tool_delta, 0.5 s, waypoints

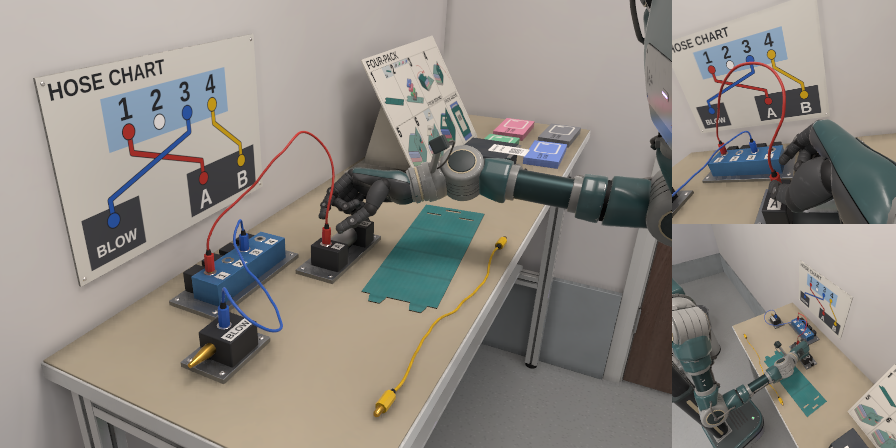R -4 402 870, -68 55 -48, -70 -30 64, 12, tips 15 28 125, 15 66 125, 6 43 74, -10 40 65, -21 40 59. Base. Camera 488, 0 43 90, 100 0 0

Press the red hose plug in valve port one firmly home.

R487505458514500520503t500498500i500502500m500500500r500500500l500500500 B500500500
